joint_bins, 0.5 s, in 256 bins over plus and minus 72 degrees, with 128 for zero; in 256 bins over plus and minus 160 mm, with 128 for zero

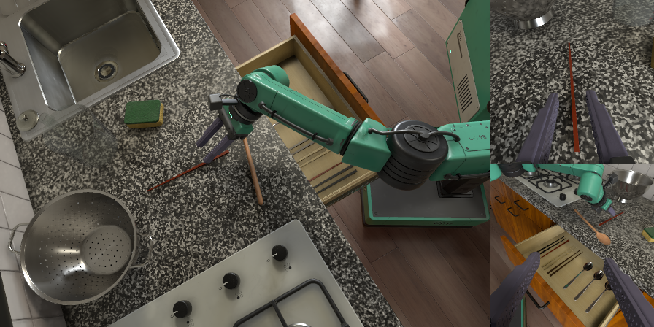R joints 56 64 -9 89 -57 97 -40, 406 -210 417, 27 84 -48, 96 -29 3, 80. L joints 109 19 -108 54 -115 67 68, 702 167 231, 70 34 -63, 44 -90 0, 34. Torso joints 613. Camera 484 466 970, 15 -33 -93, -99 -4 -15

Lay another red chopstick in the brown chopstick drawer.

128 128 128 128 128 128 128 255 118 124 127 117 124 119 128 76 128
